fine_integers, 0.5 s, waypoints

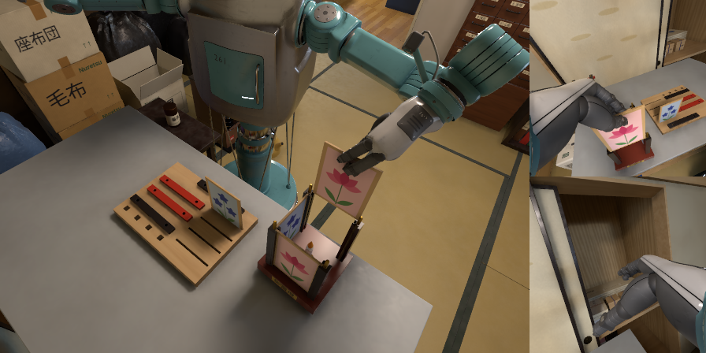R 525 -292 480, 85 26 -45, 44 -83 36, 96, tips 15 -12 123, 21 106 124, 4 106 125. L 492 423 329, -8 -46 -88, -99 17 0, 0, tips 15 -40 125, 24 -53 126, 6 -54 125. Base. Camera 868 434 690, -59 -26 -77, -43 90 3
52531,-29189,48015,24640,9035,16103,9600,1503,-1201,12308,2122,10564,12425,404,10633,12533,49178,42276,32884,17569,-20894,4380,0,1497,-3980,12461,2357,-5300,12600,583,-5419,12502,0,0,0

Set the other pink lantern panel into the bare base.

52526,-29193,48025,24638,9035,16106,9600,1500,-1198,12309,2123,10560,12426,403,10630,12534,49178,42276,31484,17443,-20981,4354,0,1807,-5683,11848,2111,-4260,12190,539,-4651,12115,-5,72,4
